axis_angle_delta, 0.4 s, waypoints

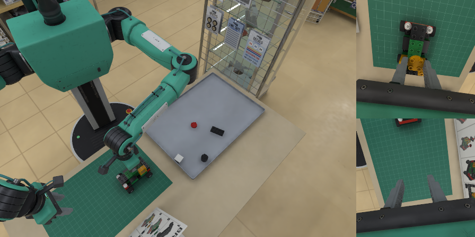R 643 -263 213, -3 26 -97, 99 14 1, 46. L 605 -24 123, 0 0 -100, -99 -13 0, 31. Base. Camera 977 -63 963, -45 32 -84, 56 83 1

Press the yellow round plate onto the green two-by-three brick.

right position: 0.0 0.0 0.0; rotation: -0.98 -0.13 0.18 0.1
left position: 0.3 -0.3 -0.9; rotation: -0.61 -0.18 0.77 0.4; gripper: 2.1
base: 0.0 0.0 0.0
